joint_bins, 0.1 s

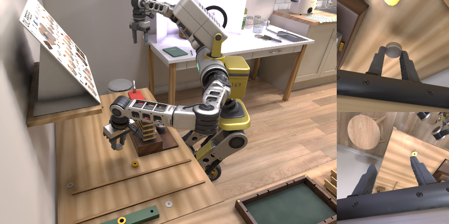R joints 135 42 -105 88 -58 106 -9, 420 -220 1098, 0 0 -100, -83 56 0, 67. L joints 119 74 -120 95 -77 75 -26, 457 396 884, 18 -16 -97, 70 72 1, 30. Torso joints 301. Base. Camera 258 1127 1539, 0 -83 -56, -100 -1 2

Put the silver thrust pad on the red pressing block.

128 128 128 128 128 128 128 154 137 128 129 133 133 136 124 49 128 128 128 128
